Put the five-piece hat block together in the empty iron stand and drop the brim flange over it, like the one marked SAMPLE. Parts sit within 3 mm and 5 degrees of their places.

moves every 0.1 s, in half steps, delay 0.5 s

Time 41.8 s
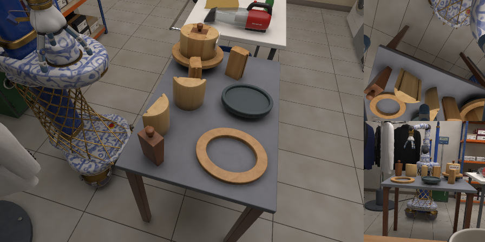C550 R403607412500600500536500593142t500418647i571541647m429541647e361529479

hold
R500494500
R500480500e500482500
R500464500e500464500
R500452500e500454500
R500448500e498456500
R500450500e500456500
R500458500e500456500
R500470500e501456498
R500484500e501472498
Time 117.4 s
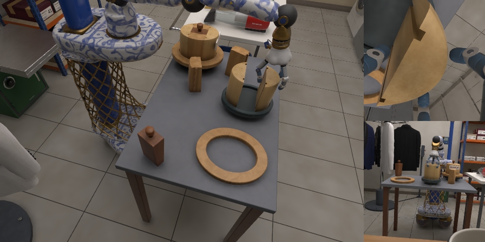C550 R593647432516598488594481471090t500441647i543524646m455525646e509589473

R422504535518582498500
R422506535516584500500
R422504535515582503500
R424506535515582503500
R424506535515584501500
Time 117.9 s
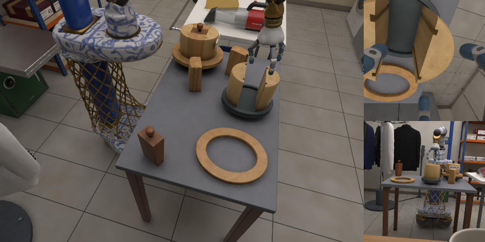C550 R579632438515598490580482442102t500441646i551529647m449529646e503557484

R424506535513582501500
R422504535513582503500
R424504535512582505500
R424506535512584505500
R424506535510582506500
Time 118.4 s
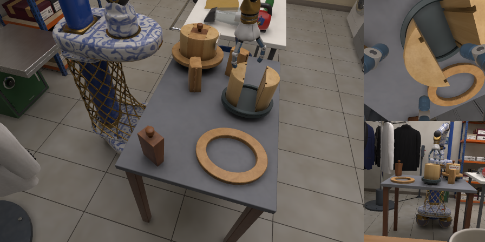C550 R559634448511599494517493402102t500441646i551529647m449529646e494541497

R424506535510582506500
R424504535508582506500e475484539
R426504534506580507500
R430506534506578509500
R439510527506568509500
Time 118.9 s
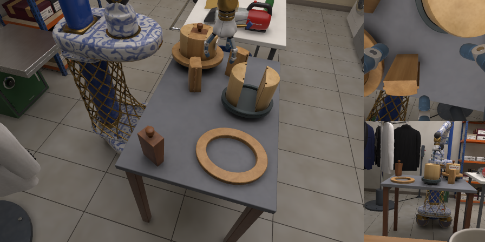C550 R538635458506600499444503417102t500441646i551529647m449529646e486532506

R452516522504554507500
R471528515501534504500
R485536506501516504500
R494526501
hold
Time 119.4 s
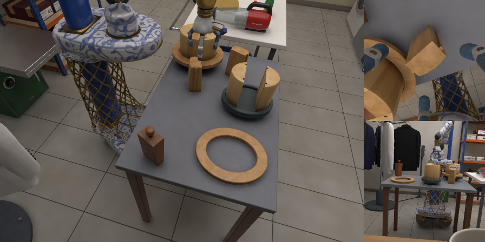C550 R518637467502600503403502476102t500441646i551529647m449529646e477527516

R500500500
hold
R500504500t500502500i499499500m502499500
R498520500t500506500i492496500m508496500
R499538502501500498500t500501500i499499500m502499500
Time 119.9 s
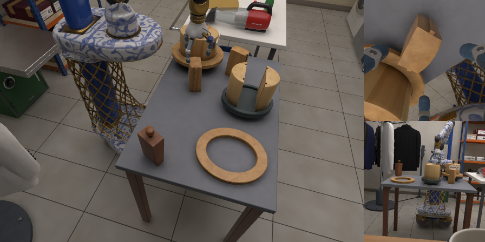C550 R513643470499600505400499498102t500441646i551529647m449529646e478528518

R499548502
R499550502t500498500
R498546500i501501500
R498544500
R498540500
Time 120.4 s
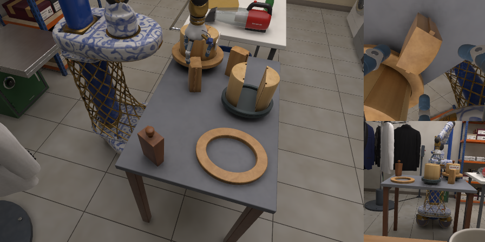C550 R513646470499600505400499498093t500445646i547527647m453527646e480529518

R500534500
R500520500
R500506500
hold
hold
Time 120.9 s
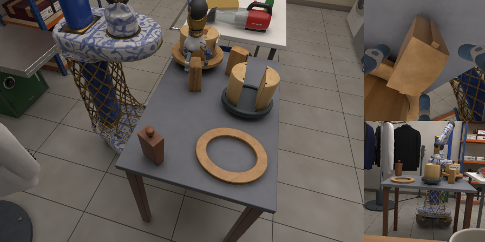C550 R512659471500600505400500498097t500443647i549528647m451528646e487534514

Rt500503500i498499500m503498500
Rt500509500i493496500m508496500
Rt500512500i490494500m511494500
Ri490494500m511494500
Rt500510500i490494500m510494500
Rt500511500i490494500m509494500
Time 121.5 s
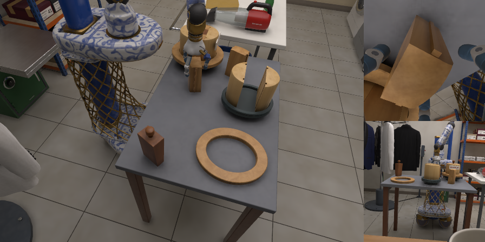C550 R513663471500600505400501498097t500443647i549528647m451528646e490537513

Rt500499500i496498500m504497500
Rt500504499i496497499m505496499
Rt500514496i486491495m515490495
Rt500524494i476485491m524485491
R500498500t500526493i476484490m525483489
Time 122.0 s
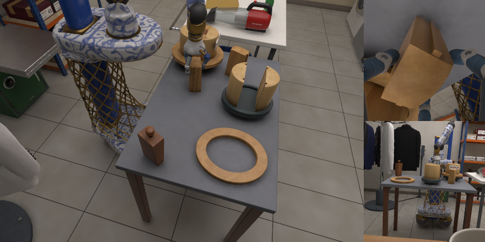C550 R513663471500600505400501498068t500456647i536521647m465521647e490537513

R500496500i481483491m521483490
R500492500t500524493i485482492m514482492
R500486500i486481492m512481493
R500478500t500525493i487480492m511481493
R500464500
R502448500500496500500i488480493m511481493
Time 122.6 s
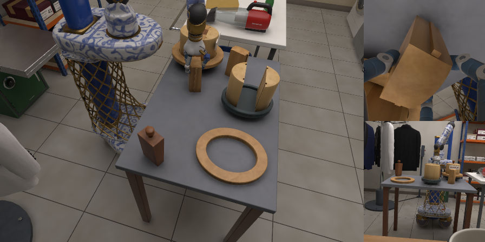C550 R512663471501600505400501498056t500457646i526520645m475520645e490537513

R505432495500486500500
R510428489500474498500i489480493m510481493
R513442485500462498500i490481493m509481494
R514460482500456498500
R513474485500464498500i491480494m508481494
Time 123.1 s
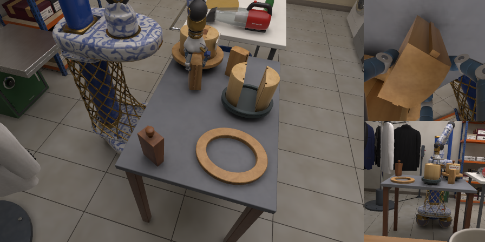C550 R513658471500600505400501498056t500455646i526519645m476519645e487534514

R510482489500474498500
R505492495i492480494m507481494
R501496498500496500500
Ri493480494m505481495
hold
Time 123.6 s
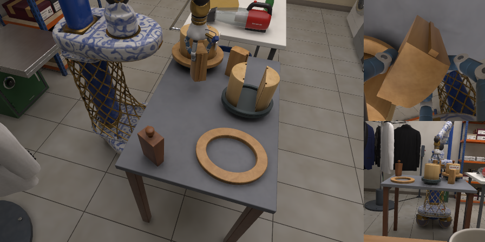C550 R515643468501600505404502472056t500455647i526518645m476518645e478527514

R500494500500500498500
R500474500
R502448500500498500500
R506420501500488500500e457476508
R512402499500478498500
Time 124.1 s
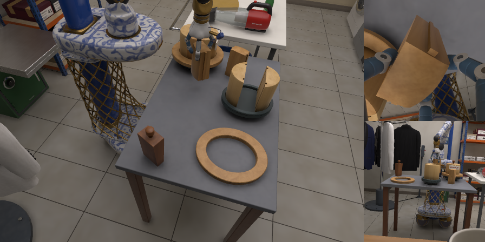C550 R516641466501600505408502460056t500454647i527517645m475517645e478527512

R522402497499458496500
R532416494499440496500
R537444493497430497500i494481494m504481494
R539470492497428497500
R537482493497428497500
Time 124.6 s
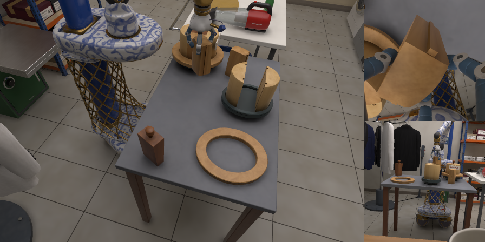C550 R517631466501600504410503457056t500453647i527517645m475516645e472523514

R537486493497428497500
R537486493497428497500
R537488493497428497500
R537486493495428495500
R537486493495428495500
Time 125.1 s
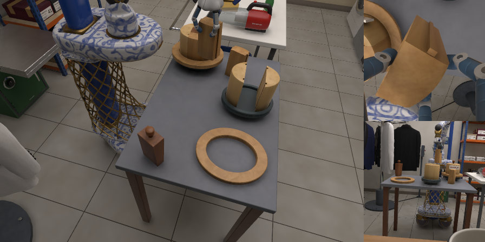C550 R525613464503600503444504417056t500453647i527517645m475516645e465520510

R535486493495426497500
R537486493495426497500
R537486493495428497500e522512490
R537486493495428497500
R537486493495426497500
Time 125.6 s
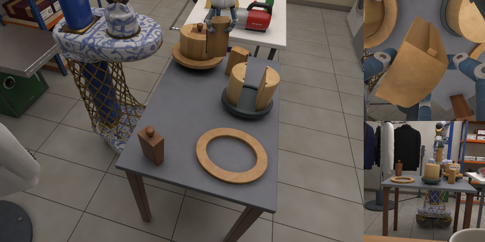C550 R535610462504600502508501400056t500453647i527516645m475516645e470522507

R535486491493426498500
R535486493494428499500
R538486495494428499500
R537486493493428498500
R535486491493428498500
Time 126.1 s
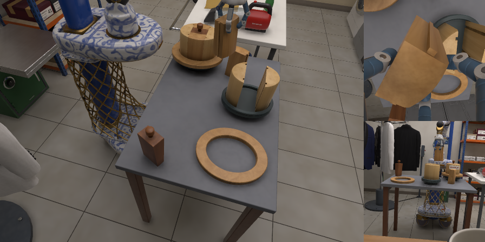C550 R545607461506600500568496427056t500453647i527516645m475516644e476525504

R535484491492428500500
R537486493492428500500
R537486493492428500500
R537486493492428500500
R537486493492428500500
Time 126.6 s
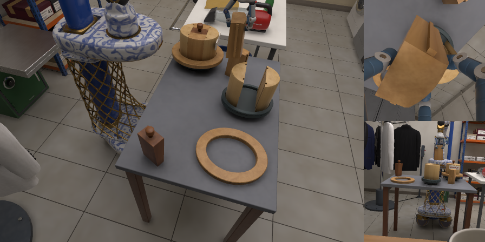C550 R555604459507600499599492486056t500453647i527516645m475516644e481529498

R535486493492428500500
R535486493492428500500
R535492493492430500500
R532516494492440500500
R523542494492452500500t500529492i494482495m504482496
